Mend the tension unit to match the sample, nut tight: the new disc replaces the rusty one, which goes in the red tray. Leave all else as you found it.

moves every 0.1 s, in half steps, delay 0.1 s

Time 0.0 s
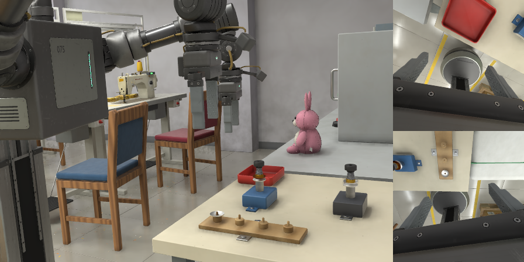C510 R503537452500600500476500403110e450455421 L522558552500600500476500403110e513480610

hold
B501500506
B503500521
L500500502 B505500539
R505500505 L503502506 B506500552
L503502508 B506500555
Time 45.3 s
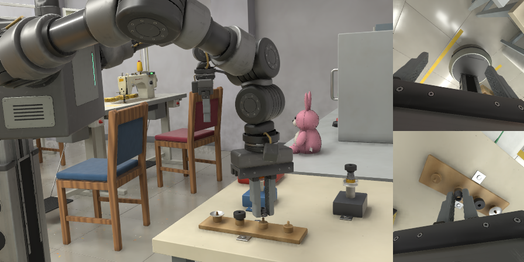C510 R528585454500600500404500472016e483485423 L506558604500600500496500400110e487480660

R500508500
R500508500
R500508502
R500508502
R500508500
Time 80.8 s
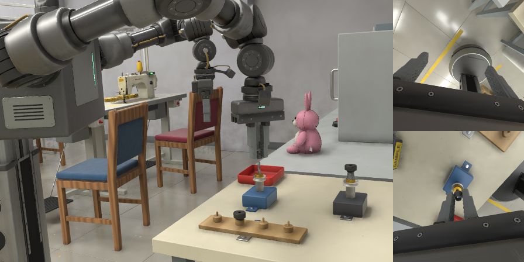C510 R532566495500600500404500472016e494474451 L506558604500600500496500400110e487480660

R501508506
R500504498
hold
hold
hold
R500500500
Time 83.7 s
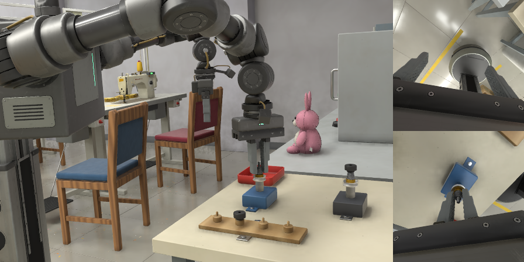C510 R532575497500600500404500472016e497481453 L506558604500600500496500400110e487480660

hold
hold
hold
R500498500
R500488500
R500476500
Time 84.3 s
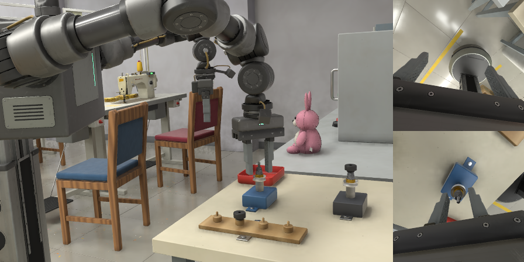C510 R532575497500600500404500472037e497481453 L506558604500600500496500400110e487480660

R498460500
R498452496
R491460479
R483478458
R472496431e472486437
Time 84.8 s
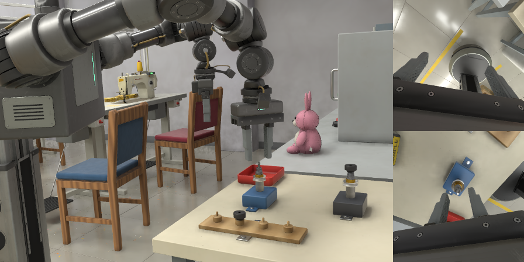C510 R532566495500600500404500472037e494475451 L506558604500600500496500400110e487480660

R465510411
R460522404
R460532404
R461544410
R466556417
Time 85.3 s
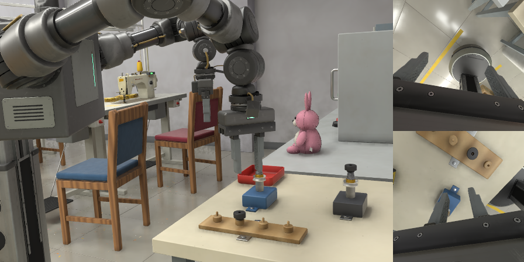C510 R523569474500600500404500472037e485475431 L506558604500600500496500400110e487480660

R475564439
R483566460
R492554483
R499540494
R500520500
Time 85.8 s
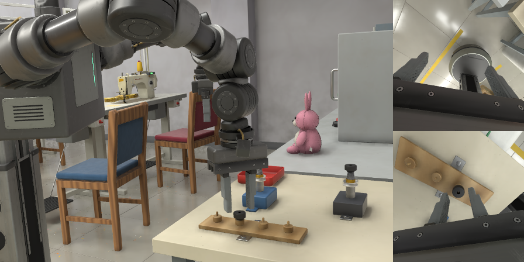C510 R517584460500600500404500472037e481485420 L506558604500600500496500400110e487480660

hold
R500500502
hold
R500500500
R500500500500500500480
hold
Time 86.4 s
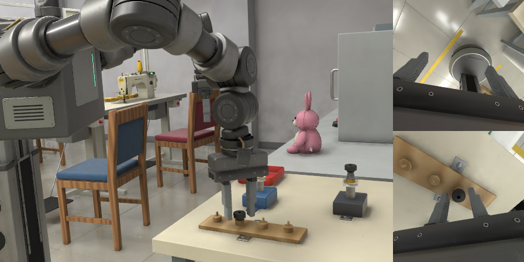C510 R517587460500600500404500472037e481487420 L506558604500600500496500400110e487480660

hold
hold
hold
hold
R500498500500500500493
R500498500500500500504
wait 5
R498492500
R498482500
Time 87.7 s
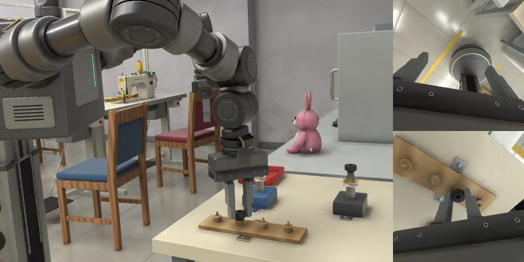C510 R517587460500600500404500472023e481487420 L506558604500600500496500400110e487480660

R500466500
R502452502500498500500e492464501
R506438519500488500500
R515432541500476500500
R526438565500470500500
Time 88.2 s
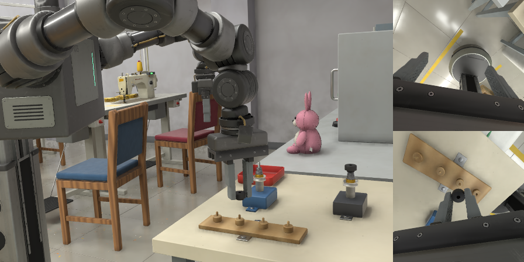C510 R518576462500600500406500467023e480480421 L506558604500600500496500400110e487480660

R536450584500470500500
R540464596500470500500
R540474600500470500500
R537484594500470500500
R534494583500470500500
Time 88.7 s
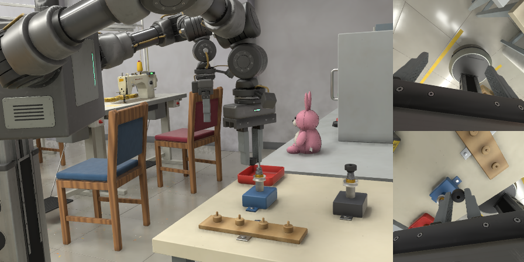C510 R527565485500600500418500443023e489473439 L506558604500600500496500400110e487480660

R525504561500470500500
R517512542500472500500
R508512519502484500500
R503508506502494498500
hold
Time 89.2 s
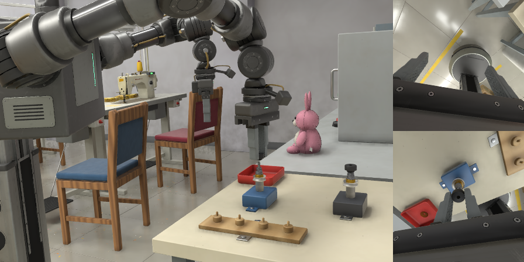C510 R532567497500600500432500427023e494473454 L506558604500600500496500400110e487480660

R498500498500500500500
hold
R500500500
hold
hold
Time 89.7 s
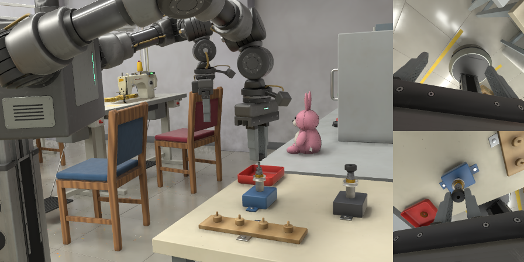C510 R532567497500600500432500427023e494474453 L506558604500600500496500400110e487480660

R498502500
R498504502
R500506502
R500508500
R500508500
R500510500e500500504
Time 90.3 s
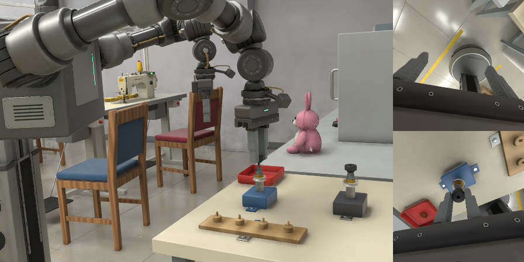C510 R532568497500600500432500427023e495474454 L506558604500600500496500400110e487480660

R500510500
R500506500
hold
hold
hold
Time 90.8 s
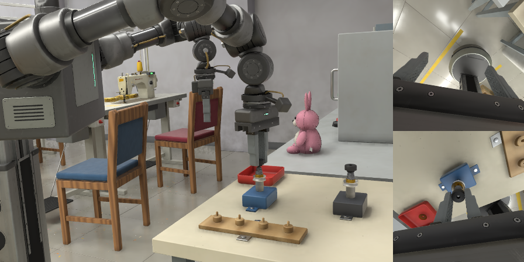C510 R532570497500600500432500427023e495475454 L506558604500600500496500400110e487480660

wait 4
R500498502500546500500
R500498502500592500500
R500498502500616500500
R500498502500618500500
R500498502500618500500e503516494
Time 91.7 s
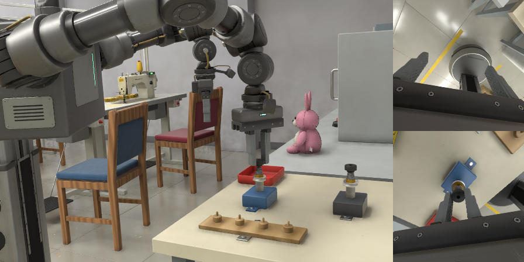C510 R532570497500600500405500470023e496478453 L506558604500600500496500400110e487480660

R502498502500616500500e500500498
R502498502500616500500
R502498502500616500500e500498502
R502498500500616500500
R502498500500616500500e498492502
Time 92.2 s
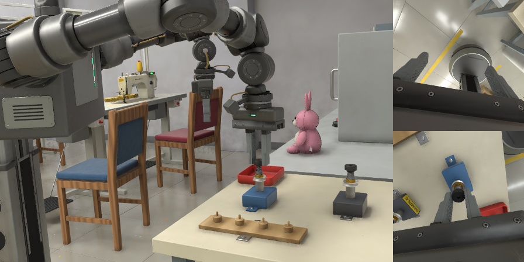C510 R533570497500600500426500568023e496480452 L506558604500600500496500400110e487480660

R502498500500616500500
R500498500500616500500e500498504
R500498500500616500500e500498502
R500498500498618500500e500498502
R500498500500618500500e500498502
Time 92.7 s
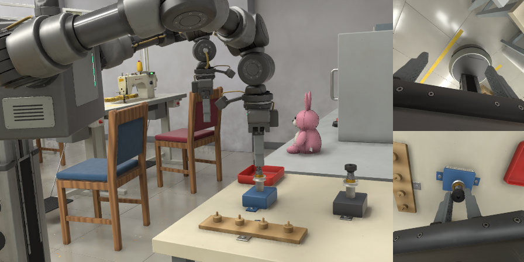C510 R533570497500600500521500598023e496480452 L506558604500600500496500400110e487480660

R500498500500616500500e500500500
R500498500500616500500e500498502
R500498500500618500500e500500500
R498498500500616500500e500498502
R498498500500616500500e500500500
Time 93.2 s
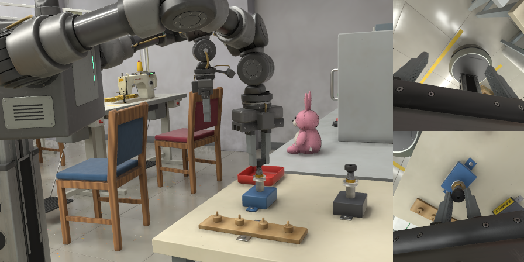C510 R532570497500600500595500530023e496480452 L506558604500600500496500400110e487480660

R498498500500616500500e500498502
R498498500500616500500e500498502
R498498502500616500500e500502500
R498498502500616500500e500498502
R498498502500618500500
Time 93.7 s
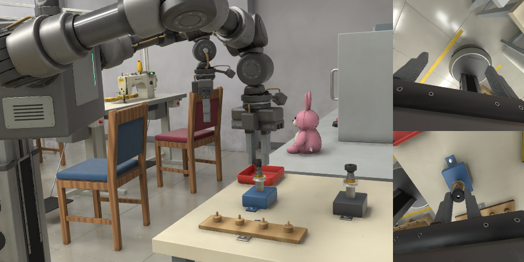C510 R532570497500600500574499433023e496480452 L506558604500600500496500400110e487480660

R498498502500608500500e502512496
R498498502502570500500
hold
hold
R498498500500500500500
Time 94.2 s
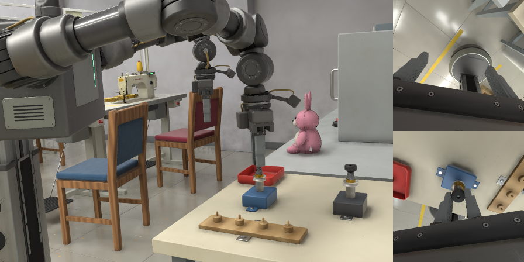C510 R532570497500600500510500401023e496482451 L506558604500600500496500400110e487480660

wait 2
R498498502500500500510
R498498502500500500508
hold
R500500498
R502500498500474500500
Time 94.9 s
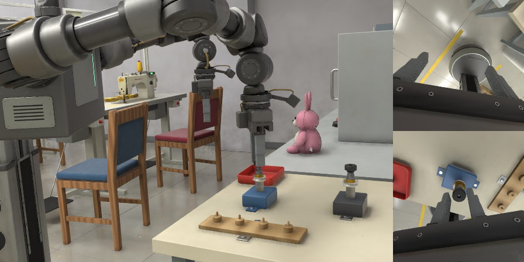C510 R532570497500600500510500400031e496482451 L506558604500600500496500400110e487480660

R502500498500430500500
R502498500500398500500e497478508
R500498502500386500500
R500498500500384500500
R500500500500382500500e495474513
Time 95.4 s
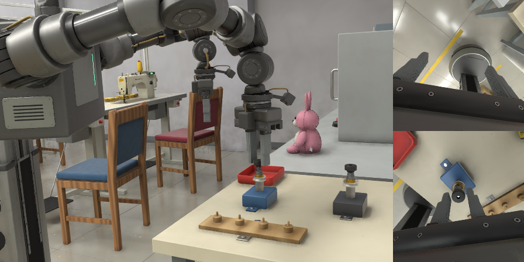C510 R532570497500600500566500425031e496479452 L506558604500600500496500400110e487480660

R500500500500384500500
R500500500500384500500
R500500500500384500500
R500500500500384500500
R500498500500384500500e499490506
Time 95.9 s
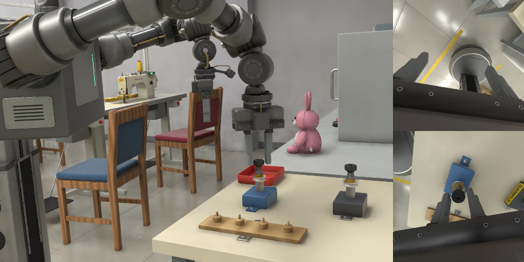C510 R532570497500600500598500520031e495473455 L506558604500600500496500400110e487480660

R500498498500384500500e500500500
R500500498500382500500
R500502500500384500500e500502498
R500498500500384498500
R498498500500384500500e500502496
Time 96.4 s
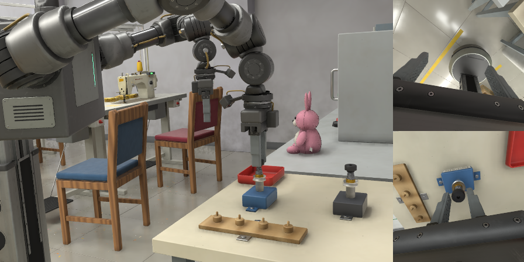C510 R533570497500600500532500595031e494472456 L506558604500600500496500400110e487480660

R498500500500382500500
R500502500500384500500e500500498
R500500500500384500500
R500498500500382500500e502504498
R500498500500384500500
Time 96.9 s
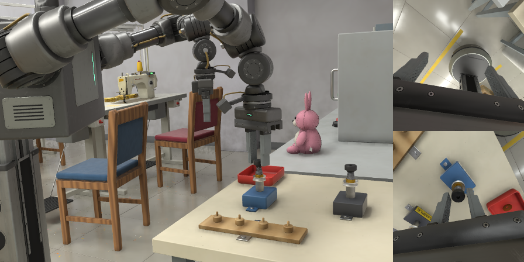C510 R532570497500600500434500575031e494471457 L506558604500600500496500400110e487480660

R500500500500384500500e500504496
R500500500500384500500
R500500500500382500500e500502498
R500498500500382500500
R498500500500384500500
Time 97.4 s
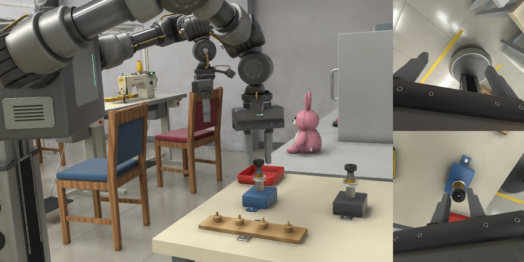C510 R533570497500600500402500481031e494471456 L506558604500600500496500400110e487480660

R500500500500408500500
R500500500500452500500
hold
hold
hold
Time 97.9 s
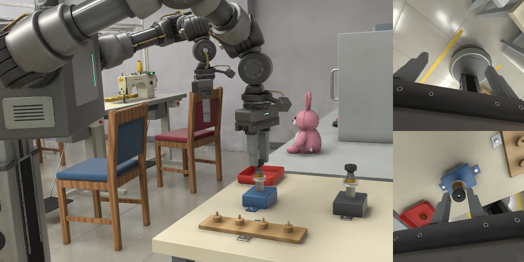C510 R532570497500600500432500427031e494469458 L506558604500600500496500400110e487480660

hold
R498500500500500500485
hold
hold
hold
R502500500500508500500
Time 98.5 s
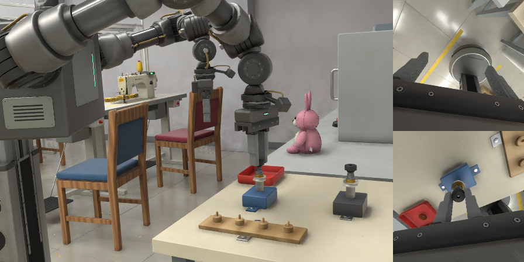C510 R532570497500600500432500427024e494469458 L506558604500600500496500400110e487480660

R500500500500546500500
R500500500500588500500
R500500500500612500500
R500500500500616500500
R500500500500616500500
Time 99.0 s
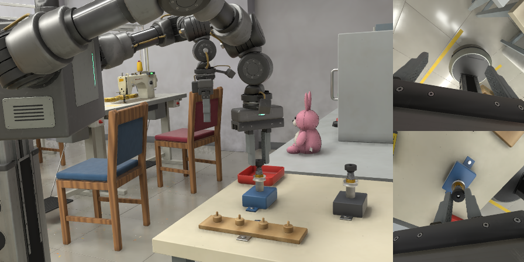C510 R532570497500600500402500481024e494472456 L506558604500600500496500400110e487480660

R500500500500616500500
R500500500500616500500
R500500500500618500500
R500500500500616500500
R498500500500616500500e500502496
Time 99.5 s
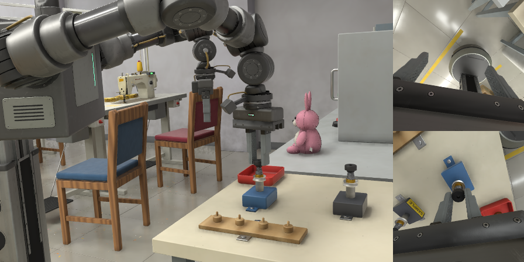C510 R533570497500600500434500575024e496479453 L506558604500600500496500400110e487480660

R498500500500616500500
R498500500500616500500e500498500
R498500500500616500500e500500498
R498500500500616500500e500502500
R498500500500616500500e500500500
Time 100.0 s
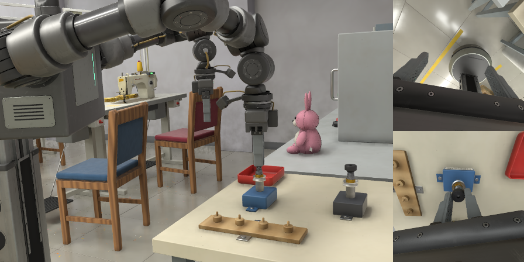C510 R533570497500600500532500595024e496480452 L506558604500600500496500400110e487480660

R498500502500616500500
R498500502500616500500e500500500
R498500502500618500500e500500502
R498500502500618500500e498492502
R498500502500618500500
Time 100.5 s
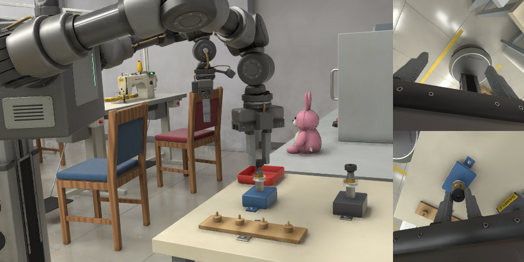C510 R532570496500600500598500520024e496480452 L506558604500600500496500400110e487480660

R500500502500616500500e500500500
R500500502500616500500e500500500
R500500502500618500500e500502498
R500500502500618498500e500500500
R500500502500618498500
